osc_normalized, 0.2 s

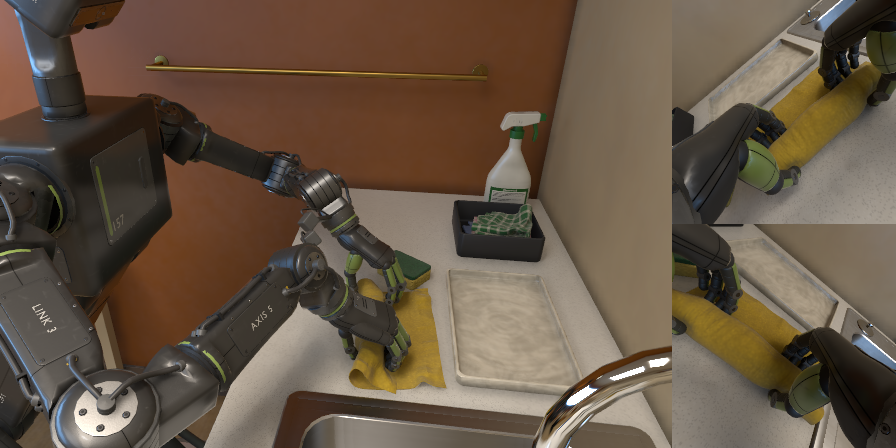R 509 -71 928, 0 15 -99, 98 20 3, 41, tips 15 22 124, 21 77 125, 4 78 125, -12 73 122, -28 75 109. L 500 63 934, 3 -15 -99, -98 21 -6, 44, tips 15 -20 124, 21 -78 125, 4 -79 125, -13 -74 121, -28 -76 109. Base. Camera 538 -699 1483, -12 88 -46, 99 14 0

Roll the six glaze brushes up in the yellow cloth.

[0.000, 0.000, 0.000, 0.000, 0.000, 0.000, 0.48, 0.000, 0.000, 0.000, 0.000, 0.000, 0.000, 0.000, -0.010, 0.001, 0.000, 0.000, 0.000, 0.000, 0.000, 0.000, 0.000, 0.000, 0.000, 0.000, 0.000, 0.000, 0.45, -0.004, -0.011, 0.000, 0.000, 0.000, 0.000, 0.000, 0.006, 0.001, 0.000, 0.000, 0.000, 0.000, 0.000, 0.000, 0.000, 0.000, 0.000]
